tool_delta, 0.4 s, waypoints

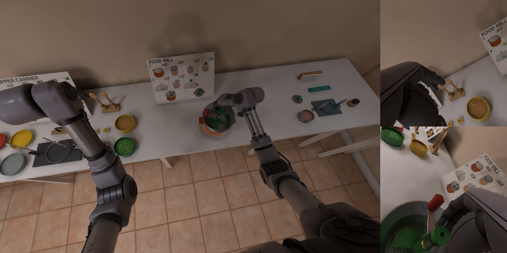R 174 734 418, 2 100 0, -88 1 48, 34, tips 15 22 124, 23 72 125, 5 71 125, -11 40 66, -27 38 59. L -374 468 273, 0 100 0, 35 0 -94, 96, tips 15 12 123, 26 -105 124, 5 -106 125, -16 -106 122, -40 -102 103. Base. Camera 930, 0 92 40, 100 0 0

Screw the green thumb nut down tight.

R500501499498500398500t500500500i500500500m500500500r500500500l500500500 L500500500 B500500500
